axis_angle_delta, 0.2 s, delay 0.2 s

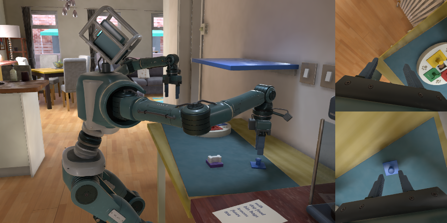R 491 -458 79, 0 0 -100, -54 -84 0, 40. L 443 234 160, 0 0 -100, 42 -91 0, 70. Base. Camera -191 -1193 459, 38 89 -24, 92 -39 0

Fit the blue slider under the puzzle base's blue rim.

right position: 0.1 -0.1 -1.7
left position: 0.0 0.0 0.0
base: 0.0 0.0 0.0
